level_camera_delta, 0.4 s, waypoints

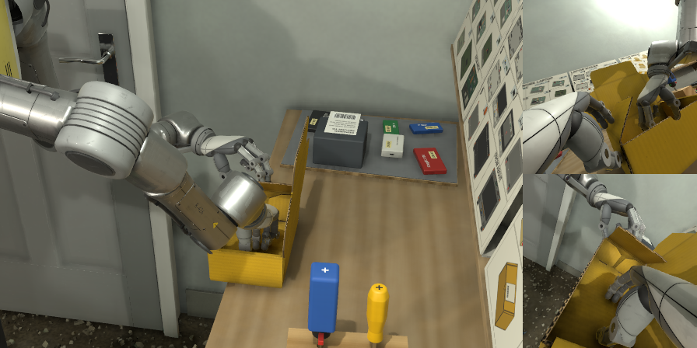R -21 861 1083, 1 100 0, 33 0 94, 52, tips 13 14 135, 25 81 135, 7 84 135, -11 44 71. L -25 799 1232, 52 67 -52, -65 71 26, 50, tips 13 -18 134, 25 -85 135, 7 -84 135, -11 -44 72. Base. Camera 880, 0 53 85, 100 1 0

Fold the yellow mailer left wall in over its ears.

R497513497501500500485t501507499i501503500m500500500r500500500 L497510483531545500499t500500500i500501501m500500500r500500500 B499500500
